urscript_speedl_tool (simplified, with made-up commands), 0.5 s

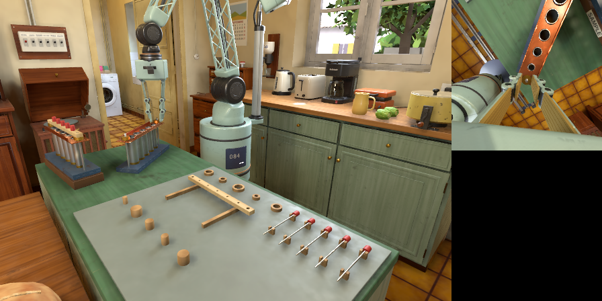R -312 268 1188, 0 100 0, -100 0 -3, 28. Base. Camera 426, 0 34 94, 100 0 0

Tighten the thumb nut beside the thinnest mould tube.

speedl(in_tool([-0.001, -0.001, 0.000, 0.00, 0.00, 1.53]), a=5)
rq_move(227)
set_base([0.000, 0.000, 0.000])
